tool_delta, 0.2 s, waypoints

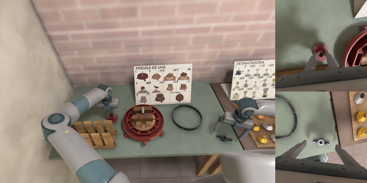R 497 854 460, 0 100 0, 93 0 -37, 128. L -223 875 622, 0 100 0, 100 0 1, 36. Base. Camera 925, -3 71 70, 100 5 0

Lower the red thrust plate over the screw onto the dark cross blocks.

R500500500 L489541428500500500490 B500500500
